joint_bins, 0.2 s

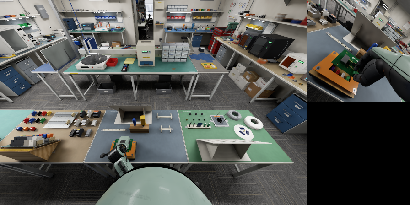R joints -42 -9 118 -24 -79 39, 435 231 157, 2 1 -100, 100 2 2, 8, tips 20 39 148, 30 67 150, 8 66 150, -13 52 67. Torso joints 800. Base. Head 0 45. Camera 111 0 983, 71 0 -71, 0 -100 0

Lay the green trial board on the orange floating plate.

120 128 109 122 143 143 0 128 128 128 128 128 128 128 128 128 128 128 128 128 128 128 128 128 128
